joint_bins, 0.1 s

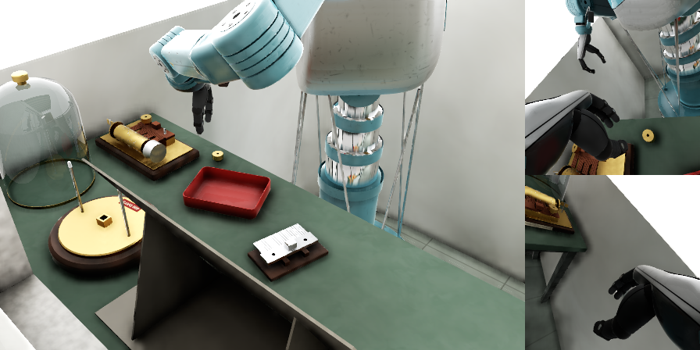R joints -2 13 -43 134 -22 -91 39, 322 -89 95, 0 0 -100, 100 0 0, 55, tips 15 12 124, 21 82 126, 4 82 125. L joints 32 73 -58 122 86 -44 -47, 318 237 92, 0 1 -100, -15 99 1, 34, tips 15 -22 124, 24 -71 125, 6 -72 125. Torso joints 311. Base. Camera -24 1139 617, 19 -80 -57, -98 -22 -1

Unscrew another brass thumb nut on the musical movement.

128 128 128 128 128 128 128 147 128 128 128 128 128 128 128 128 128 147 103 127 98 139 92 92 92 128 128 128 128 128 128 128 128 128 128 128 128 128
